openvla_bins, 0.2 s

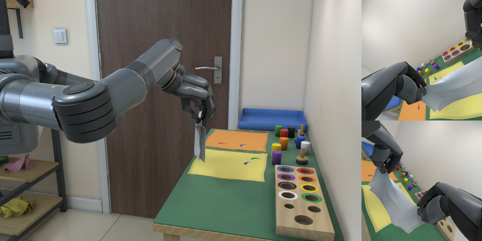R 54 -2 990, 19 91 38, 95 -26 16, 0, tips 18 45 120, 25 59 124, 6 60 124, -13 54 121. L 73 -46 1162, 19 92 35, -98 21 0, 0, tips 17 -44 121, 25 -58 124, 6 -58 124, -13 -53 121. Base. Camera 1220, -1 -97 -26

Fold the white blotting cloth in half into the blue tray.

128 128 129 128 128 128 2 128 128 128 128 128 128 128 128 128 128 128 128 128 128 128 128 128 128 0 128 128 128 128 128 128 128 128 128 128 128 128 131 128 151
